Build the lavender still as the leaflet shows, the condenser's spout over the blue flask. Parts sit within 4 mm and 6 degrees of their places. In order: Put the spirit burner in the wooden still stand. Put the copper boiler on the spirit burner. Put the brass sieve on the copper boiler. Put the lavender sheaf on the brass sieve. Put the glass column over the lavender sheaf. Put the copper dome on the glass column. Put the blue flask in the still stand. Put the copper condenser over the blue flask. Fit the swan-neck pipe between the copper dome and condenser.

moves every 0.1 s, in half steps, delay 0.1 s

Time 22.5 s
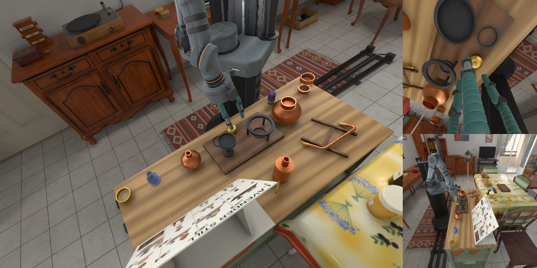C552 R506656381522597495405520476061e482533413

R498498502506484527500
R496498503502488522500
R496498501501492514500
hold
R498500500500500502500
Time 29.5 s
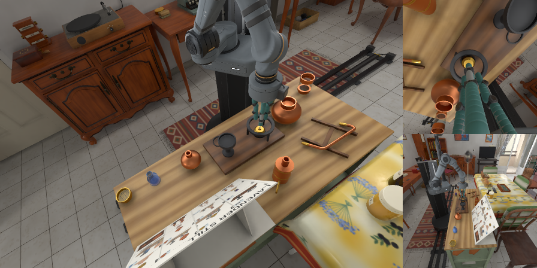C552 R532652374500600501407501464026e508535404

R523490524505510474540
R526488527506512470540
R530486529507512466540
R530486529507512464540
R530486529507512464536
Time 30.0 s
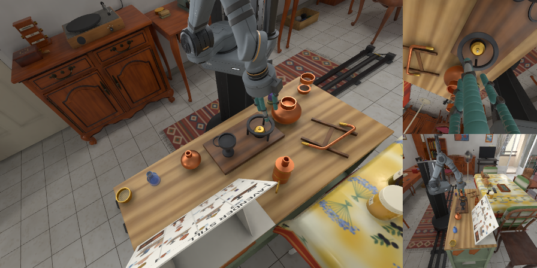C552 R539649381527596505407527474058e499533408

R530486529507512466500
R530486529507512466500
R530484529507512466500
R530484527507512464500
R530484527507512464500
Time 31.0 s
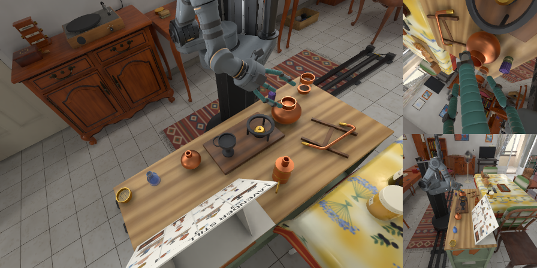C552 R555642395578563502437578498090e487542416

hold
hold
R500500500
R502504500
R514516499
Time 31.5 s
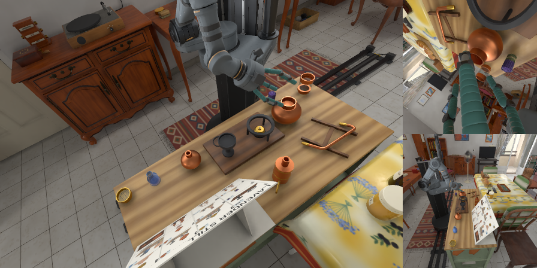C552 R555642396579562502438579498090e487543416

R527530501500502500500
R531534502
R527530503
R523528503500500500500
R521526502
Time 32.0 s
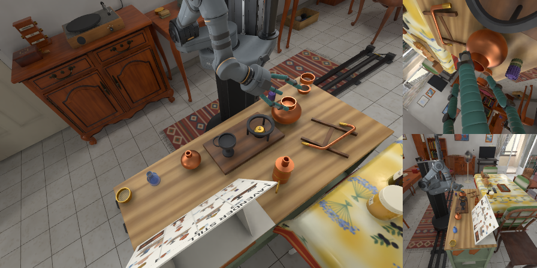C552 R563650396579562502438579499090e494549412

R520522500
R516520501
R508512500
R502502500
hold
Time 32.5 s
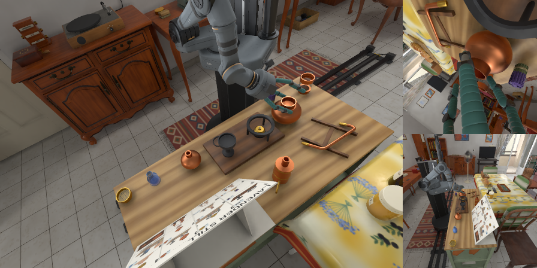C552 R566654396579562502438579499090e498553411

hold
R500500500500500500475
hold
hold
hold
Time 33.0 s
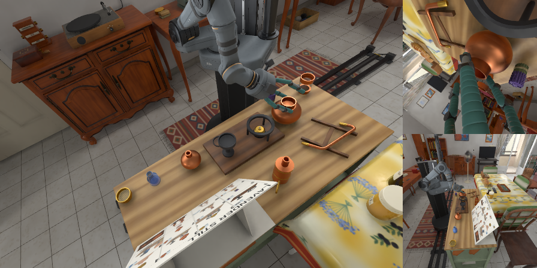C552 R566654396579562502438579499075e498553411

hold
hold
R500498500
R500478500
R498454498500500500507
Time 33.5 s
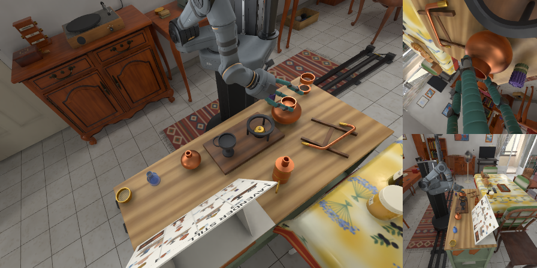C552 R566652396579562502438579499068e497552412

R491436494500504500500
R483430485500508498500
R466426474500514498500
R452426463500518498500
R440432455500524498500
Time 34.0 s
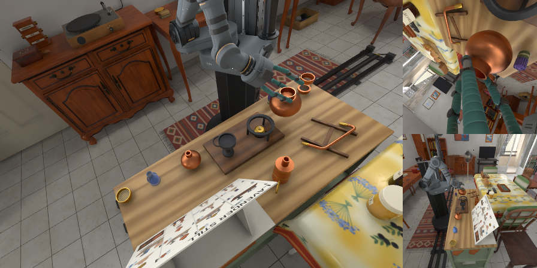C552 R559634391578562494438578505068e487537422

R435442450500530500500
R432458447500532500500
R430474447500534498500
R432490449500534498500
R440504455500532500500
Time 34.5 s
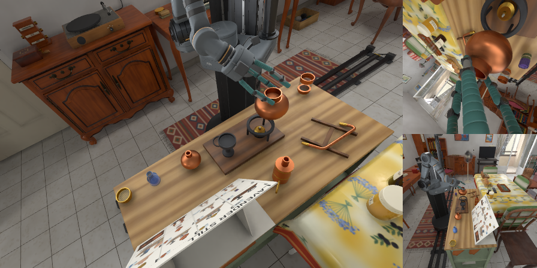C552 R540624377573562471443579523068e475532432

R459522468500522500500
R476536482500512500500
R488526492500506502500
hold
hold
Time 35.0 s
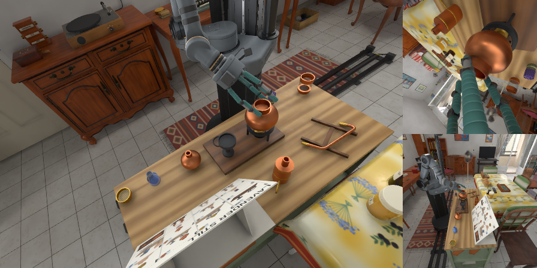C552 R534630372569562462446578530068e475534430

hold
R503510504
R504520507
R503520505
R501516504
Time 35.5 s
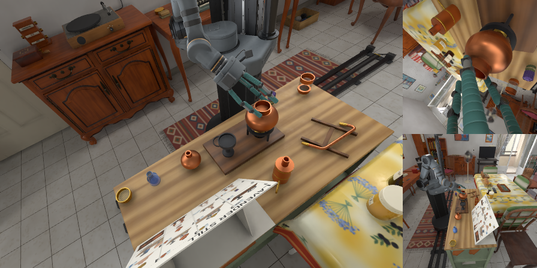C552 R534633373569562462446579530068e476536429

R500514500
R500514500
R500512502
R498512502
R500508500
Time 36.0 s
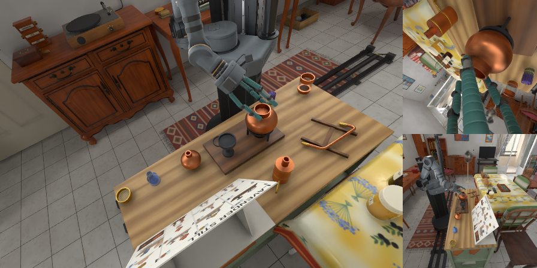C552 R534637373569562462446578530068e477538426

hold
hold
R500502500502500502514
hold
R498500500500500500500
hold
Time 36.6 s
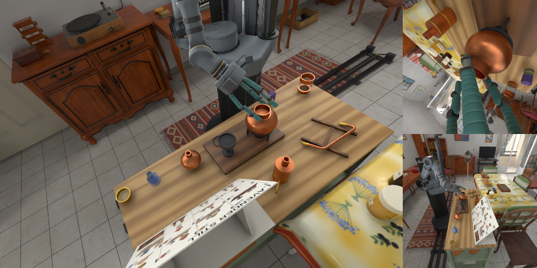C552 R535638373569563463445578531078e477539426

R500500502
hold
hold
hold
R485482507500500500504
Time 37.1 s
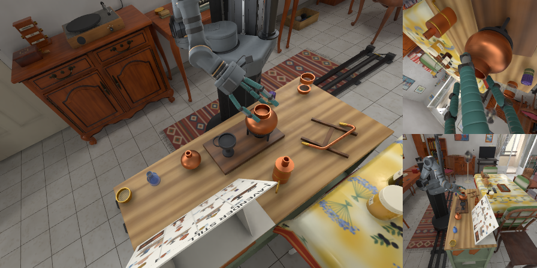C552 R534638373569562463446578530082e477539426

R470464514
R457452519500502500500
R448450517500504500500e466472564
R432464496500514500500e468486555
R416480476500526500500e472494544
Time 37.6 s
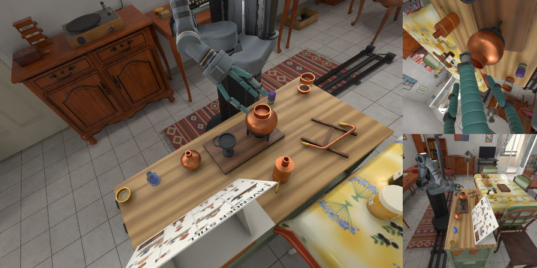C552 R524627377567562460446578532086e471533437

R408494462500534500500e477500527
R405500454500536500500e479502517
R405502454500536500500e482506512
R403502456500536500500
R403502456500538500500
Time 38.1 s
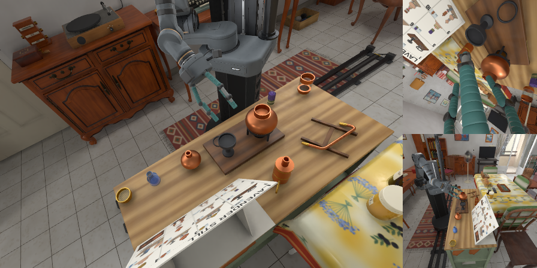C552 R495626365550562439461578549086e463533444

R403502453500538500500
R401504453500538500500
R401506453498536502500
R400508451498534502500
R402512449498532500500
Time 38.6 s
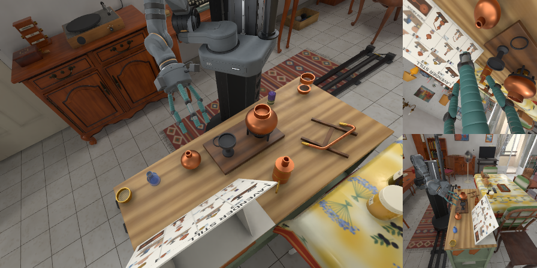C552 R468628353527562426480579559086e458536442

R403516446500530500500
R405518444500528502500
R409520443498528502500
R409524445498526502500
R410528447500522502500
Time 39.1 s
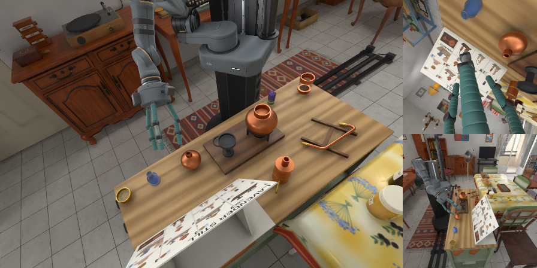C552 R442633338507562422495579562086e450543432

R410532449500522500500
R409540455498522500500
R408544462498522502500
R408550468498520502500
R411554473498518502500
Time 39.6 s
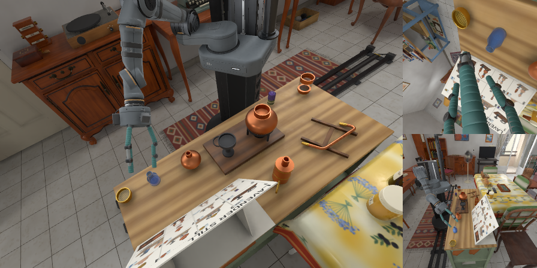C552 R417645327492562422507579561086e440556420

R414558481500518502500
R422556487500516500500
R437548490498512500500
R454538493498508502500
R476520495
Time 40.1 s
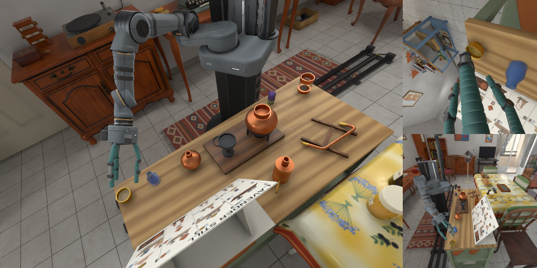C552 R397658324483562423515579560086e431570414

R493506497500502502500
R502498498500502500500
hold
hold
R495522487
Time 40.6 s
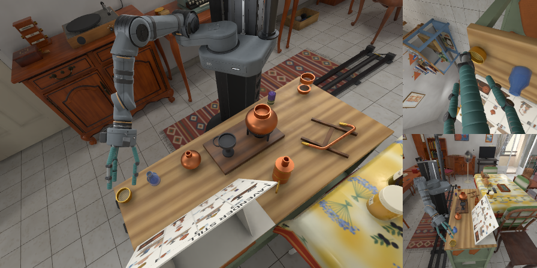C552 R396659324482562423515579560086e431571414

R489540474500500502500
R488544470
R490536473
R491530477
R494526479
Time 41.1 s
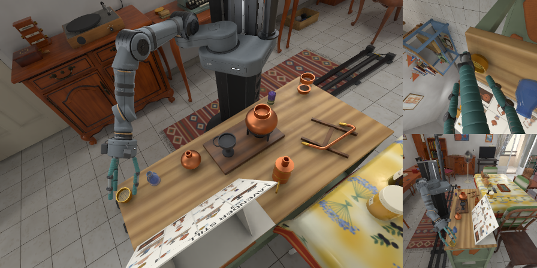C552 R394668317482562424515579560086e429579408

R497516486
hold
hold
hold
R500500500500500500479
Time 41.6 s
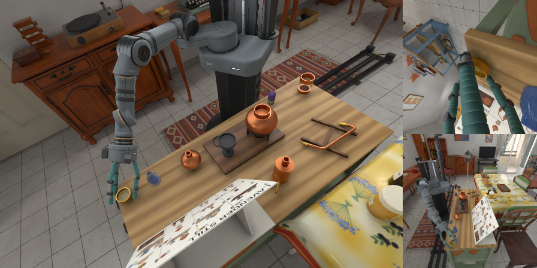C552 R393671315481562424515579560086e429583406

hold
hold
hold
hold
hold
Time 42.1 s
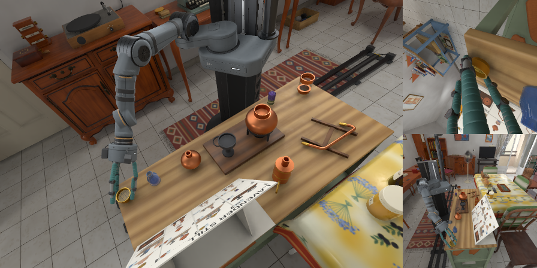C552 R393671315481562424515579560068e429583406

R500496500
R500476500
R504454501
R518438509500496500500
R536434515500494500500
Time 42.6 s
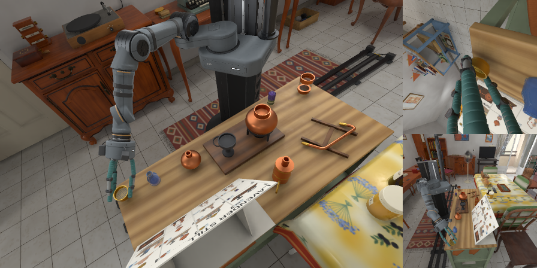C552 R394664315481562423514579560068e429579407

R556438525500490500500
R577444535500486500507
R586446540500484500500
R588448541500484500500
R588450541502484498500
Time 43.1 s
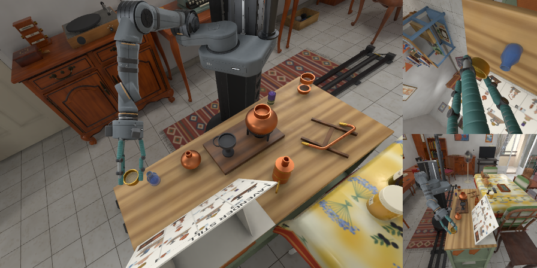C552 R414646325490561422506579561068e440559419

R588450541502484498500
R590452539500484498500
R592454540500484500500
R592456540502482500500
R594458540502482498500
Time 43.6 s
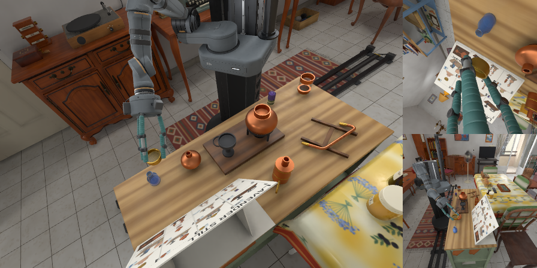C552 R436634335500561421499579561068e449547429

R596464540500482498500
R598468541500482500500
R598472541500482500500
R600476539502480500500
R602480538502480498500
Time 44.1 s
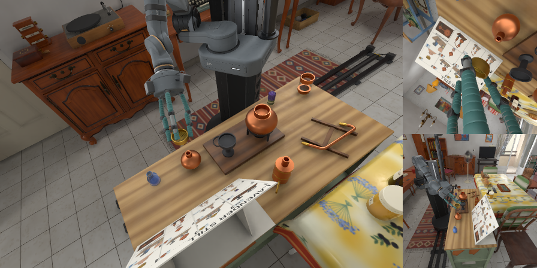C552 R462625346512561422489579560068e460537441

R604482538502480498500
R604486540500480500500
R604490540500480500500
R604490538500482498500
R604490538502480498500
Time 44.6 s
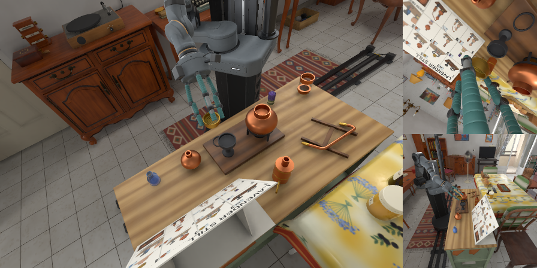C552 R493620357527561426478579558068e471532451

R604492540502478500500
R604496540500474500500
R600500539500468500500
R598504539500464498500
R591508535502464498500
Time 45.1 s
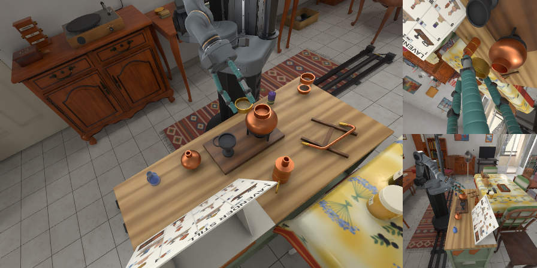C552 R518619366543562434466579551068e475530453

R578514533502466500500
R554528524500476500500
R529538512500486498500
R511526506
R502510502500498500500
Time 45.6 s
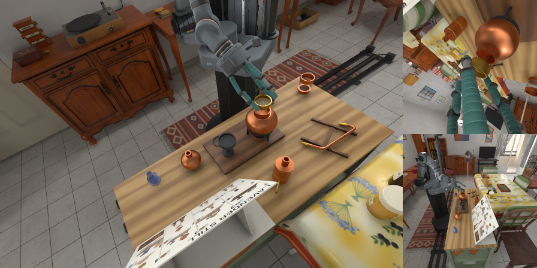C552 R534626373557561445456579543068e479533445

hold
hold
R500512500
R500524500
R498526500
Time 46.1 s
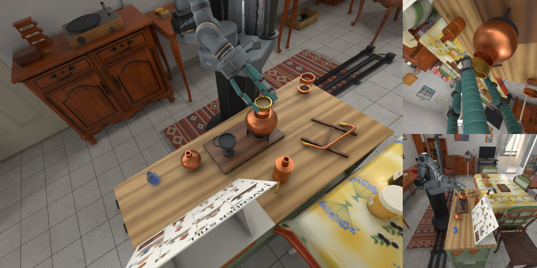C552 R534628373557562446455579543068e479534444

R498522500
R500518500
R500516500500500502500
hold
R498502500
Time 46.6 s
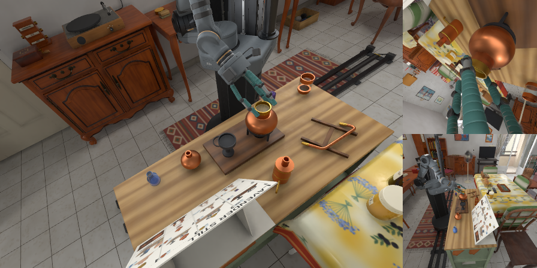C552 R534633373557562446455579542068e482537441

hold
hold
R498502500500500500514
hold
hold
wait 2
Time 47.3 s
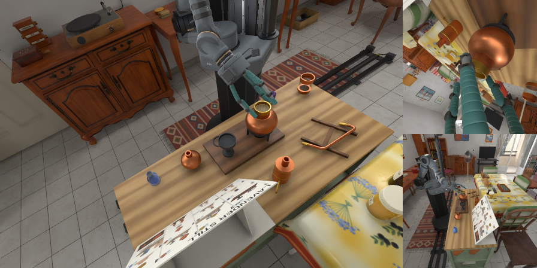C552 R534633373557562446455579543082e481537441

hold
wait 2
R486478513
R473454528
R466440533
R470436531
